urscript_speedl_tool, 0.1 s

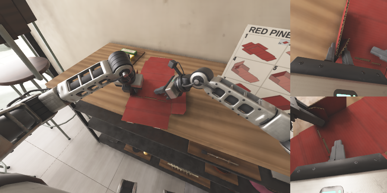R 58 375 386, -62 68 39, 52 -1 85, 0. L -56 371 394, 8 90 43, 98 0 -20, 19. Base. Head 11 47. Camera 1253, 0 73 68, 100 0 0

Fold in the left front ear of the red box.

speedl(in_tool([0.000, 0.000, 0.000, 0.00, 0.00, 0.00]), a=5) # right
rq_move(255) # right
speedl(in_tool([0.017, -0.015, 0.007, 0.00, 0.00, 0.00]), a=5) # left
rq_move(225) # left
set_base([0.000, 0.000, 0.00])
set_head([0.00, 0.00])
